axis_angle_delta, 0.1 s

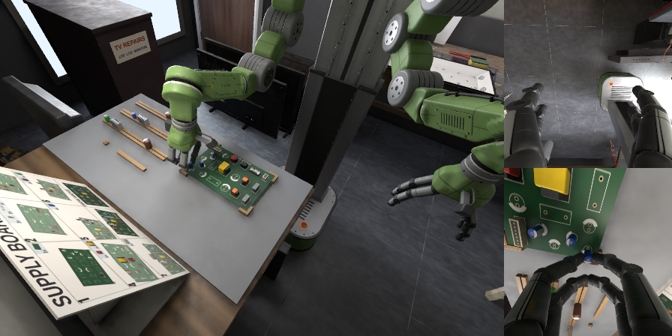R 561 -229 57, 4 -17 -99, 97 26 0, 6, tips 19 -10 146, 18 12 146, -18 5 143, -18 -5 143. L 370 379 117, 0 0 -100, 0 -100 0, 126, tips 18 74 147, 18 -74 147, -18 -74 147, -18 74 147. Base. Camera 844 175 579, -56 -33 -76, -57 82 5

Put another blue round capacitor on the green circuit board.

right position: 0.0 0.1 -0.2; rotation: 0.83 -0.55 -0.06 0.1; gripper: 0.0; thumb: 0.0 2.0 -1.1; index: 0.0 -3.1 -1.7; middle: 0.0 -2.3 -1.3; ring: 0.0 2.3 -1.3
left position: 0.0 0.0 0.0
base: 0.0 0.0 0.0
